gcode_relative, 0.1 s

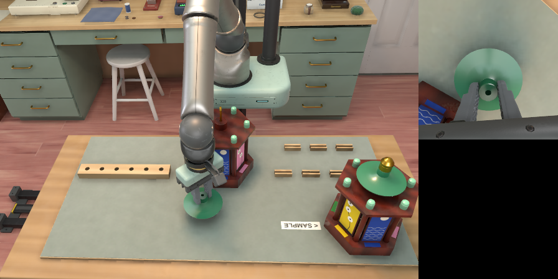R 595 -68 79, 0 0 -100, 64 -77 0, 25. Camera 1188 8 820, -74 -6 -67, -5 100 -4

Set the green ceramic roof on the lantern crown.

G91 G1 X-1.5 Y2.5 Z22.1 A0.0 B0.0 C0.0 S0.2
